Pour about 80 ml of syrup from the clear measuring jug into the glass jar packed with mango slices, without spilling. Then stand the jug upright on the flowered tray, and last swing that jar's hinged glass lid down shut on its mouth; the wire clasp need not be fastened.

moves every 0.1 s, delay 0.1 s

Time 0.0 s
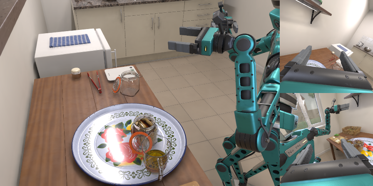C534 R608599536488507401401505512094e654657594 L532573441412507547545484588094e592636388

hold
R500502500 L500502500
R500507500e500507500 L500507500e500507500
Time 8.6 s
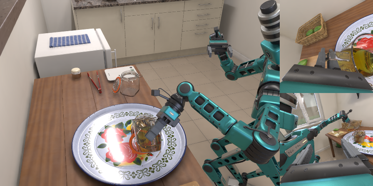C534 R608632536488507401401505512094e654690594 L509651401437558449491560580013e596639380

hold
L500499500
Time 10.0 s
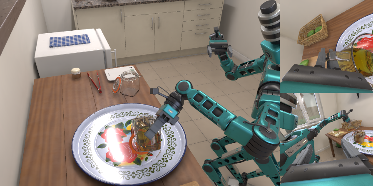C534 R607632536488507401401505512094e654690594 L509651402437558448491561578013e595634380

hold
hold
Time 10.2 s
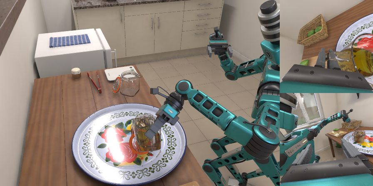C534 R607632536488507401401505512094e654690594 L509651402437558448491561578013e595634380

hold
hold
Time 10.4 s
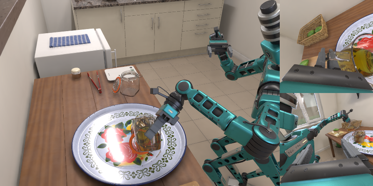C534 R607632536488507401401505512094e654690594 L509651402437558448491561578013e595634380

hold
hold
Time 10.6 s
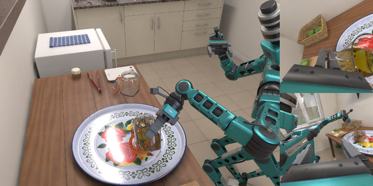C534 R607632536488507401401505512094e654690594 L509651402437558448491561578013e595634380

L501498502499501500500
L500496504498501499500
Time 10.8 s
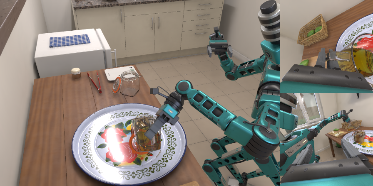C534 R607632536488507401401505512094e654690594 L509651402437558448492562578013e595634380

L500495506497501499500
L500494506496501499500
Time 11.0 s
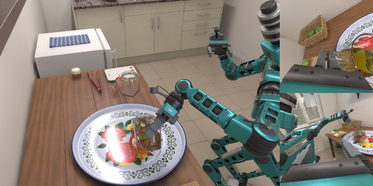C534 R607632536488507401401505512094e654690594 L508650403437557447493564577013e595632381

L500494505496501498500
L500494505497501498500
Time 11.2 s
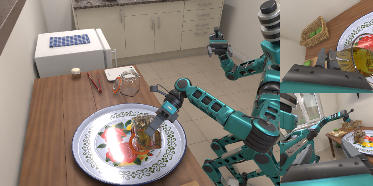C534 R607632536488507401401505512094e654690594 L508649404437555445494567574013e594629382

L500495504497501499500
L500496502498501500500
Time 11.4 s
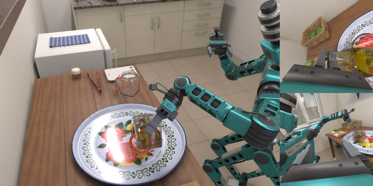C534 R608632536488507401401505512094e654690594 L508648405438555444496569572013e594626383

L500497502499501500500
L500497502499500500500
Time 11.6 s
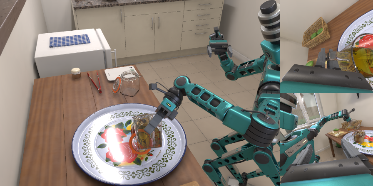C534 R607632536488507401401505512094e654690594 L508648405438554443497570571013e594625384

L500497502499500500500
L501497502499500500500
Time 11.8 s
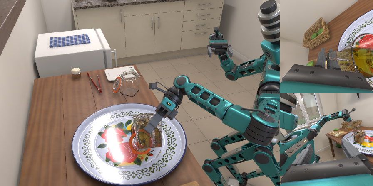C534 R607632536488507401401505512094e654690594 L508647406438553443497572570013e593624384

L501498501499500500500
L500498502
